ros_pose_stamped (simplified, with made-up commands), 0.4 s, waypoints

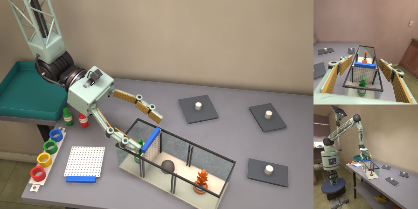R 724 330 967, 87 -35 -35, -38 -92 -1, 110. Base. Camera 830 -215 1653, -9 69 -72, 99 13 0
pose: {position: {x: 0.7239, y: 0.3303, z: 0.9675}, orientation: {x: 0.805, y: -0.162, z: 0.560, w: 0.107}}
gripper: {position: 0.1103}
base: {forward: 0.0000, left: 0.0000, turn_left: 0.000}

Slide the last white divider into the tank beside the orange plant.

pose: {position: {x: 0.7157, y: 0.3238, z: 1.0186}, orientation: {x: 0.825, y: -0.259, z: 0.500, w: 0.051}}
base: {forward: 0.0001, left: 0.0000, turn_left: 0.000}
